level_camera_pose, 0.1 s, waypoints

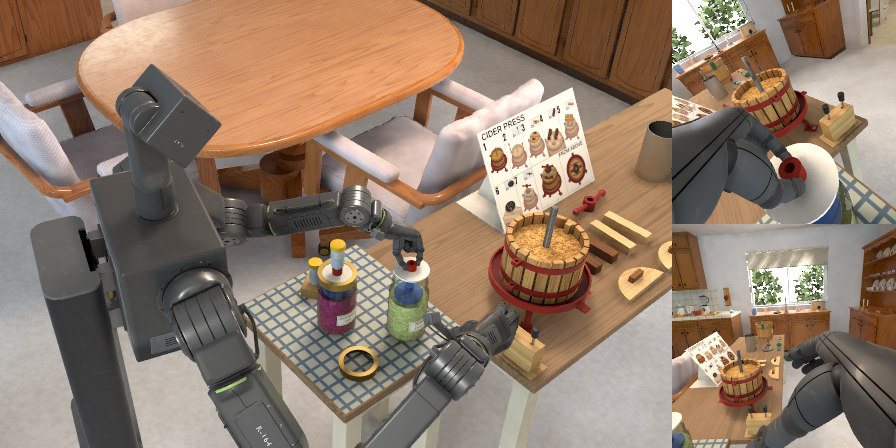R 258 1006 982, -8 62 78, 90 -29 32, 81, tips 13 -10 103, 18 89 104, 3 90 105, -11 90 102, -24 88 86. L 187 1226 1374, 22 94 -25, -90 11 -41, 10, tips 13 -23 104, 13 -53 106, 6 -38 52, -8 -36 47, -18 -35 43. Base. Camera 1441, 1 63 78, 100 -1 0
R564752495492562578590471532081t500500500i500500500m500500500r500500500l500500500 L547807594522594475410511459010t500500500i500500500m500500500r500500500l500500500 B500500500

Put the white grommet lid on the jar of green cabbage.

L547810594522594475410511459000t501486496i502514495l501501501
